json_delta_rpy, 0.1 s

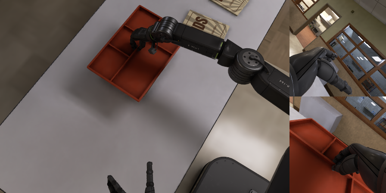R 774 -209 958, 5 14 -99, 100 1 5, 2, tips 13 32 105, 20 47 105, 5 46 106, -9 36 47, -18 35 43. L 495 231 1269, 78 -61 12, -60 -79 -9, 81, tips 13 10 103, 18 -89 104, 3 -89 105, -11 -90 102, -24 -88 86. Camera 431 269 1980, 19 -29 -94, -84 -54 0

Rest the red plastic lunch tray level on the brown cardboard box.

{"right": {"grip": 0.05, "thumb": {"thumb_x": 0.2, "thumb_y": -1.5, "thumb_z": 0.4}, "index": {"index_x": -0.8, "index_y": 1.9, "index_z": 0.4}, "middle": {"middle_x": -0.7, "middle_y": 1.9, "middle_z": 0.5}}}
